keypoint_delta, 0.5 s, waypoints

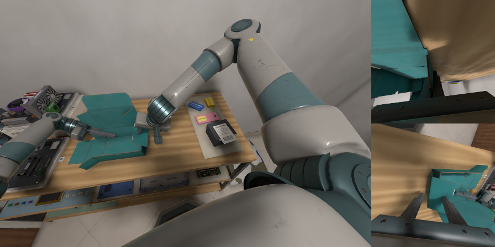R -189 494 351, -44 86 26, -90 -42 -14, 63. L -413 584 401, 84 54 7, -14 9 99, 3. Base. Head -24 50. Camera 607, 0 77 64, 100 0 0

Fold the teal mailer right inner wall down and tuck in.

R459533494504502501496498500 L503510498502497498501498507 B500500500
